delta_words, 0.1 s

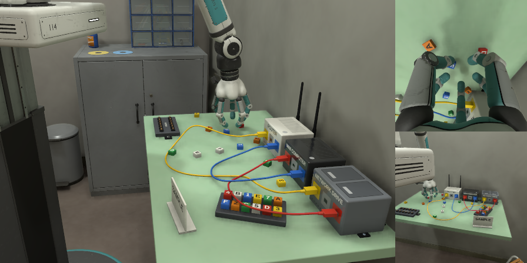R 123 423 1117, 11 99 7, 90 -6 -44, 53, tips 0 -34 146, 33 -11 147, 20 27 147, -20 28 147, -33 -10 147. Base. Camera 472, 0 39 92, 100 -1 0

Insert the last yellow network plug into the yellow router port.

R right 5 down 2 near 4 tipnear 2 cw 4 tipright 3 open 1t500501500i500500500m500500500r500500500l500499500 B500500500
